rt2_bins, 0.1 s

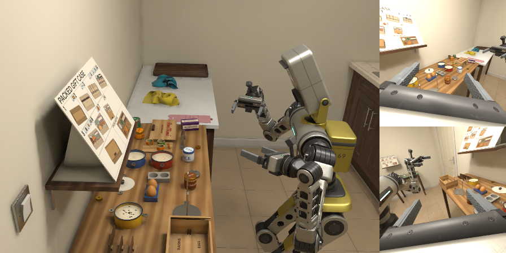R 311 -151 290, 23 96 -15, 97 -22 3, 110. L 302 328 351, 75 -65 -7, -65 -72 -25, 110. Base. Camera 432 1464 981, 8 -90 -43, -99 -10 3

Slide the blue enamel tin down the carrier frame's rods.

0 128 128 128 128 128 128 0 128 128 128 128 128 128 0 144 128 138
